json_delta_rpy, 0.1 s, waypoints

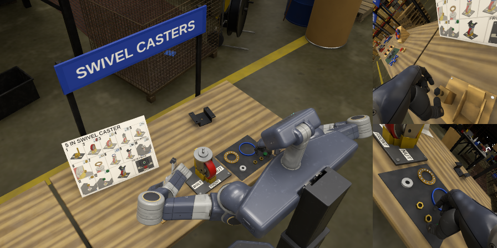R 337 -302 39, 0 0 -100, 94 34 0, 19, tips 15 23 124, 15 71 126, 6 43 74, -10 40 66, -21 39 60. L 439 312 101, 0 0 -100, -53 -85 0, 19, tips 17 -23 107, 17 -70 108, 6 -43 74, -10 -40 66, -22 -39 60. Base. Camera -301 733 1472, 54 -44 -72, -63 -77 -1

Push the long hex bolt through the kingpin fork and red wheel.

{"right": {"position": {"x": -0.6, "y": -1.6, "z": -8.6}, "rotation": {"roll": 0.5, "pitch": 0.1, "yaw": -8.8}, "thumb": {"thumb_x": 0.1, "thumb_y": -0.2, "thumb_z": 0.0}, "index": {"index_x": 0.2, "index_y": 0.2, "index_z": -0.9}, "middle": {"middle_x": -0.1, "middle_y": 0.1, "middle_z": 0.2}, "ring": {"ring_x": 0.0, "ring_y": 0.0, "ring_z": -0.2}, "little": {"little_x": 0.2, "little_y": 0.0, "little_z": 0.1}}, "left": {"position": {"x": 0.0, "y": 1.7, "z": -17.0}, "rotation": {"roll": 0.4, "pitch": 0.1, "yaw": 1.7}, "thumb": {"thumb_x": 0.7, "thumb_y": 0.2, "thumb_z": -0.4}, "index": {"index_x": -0.1, "index_y": 0.3, "index_z": -0.8}, "middle": {"middle_x": 1.0, "middle_y": 0.0, "middle_z": -0.7}, "ring": {"ring_x": 0.0, "ring_y": -0.1, "ring_z": 0.1}, "little": {"little_x": 0.3, "little_y": 0.0, "little_z": 0.1}}, "base": {"forward": 0.2, "left": -0.6, "turn_left": 0.0}}
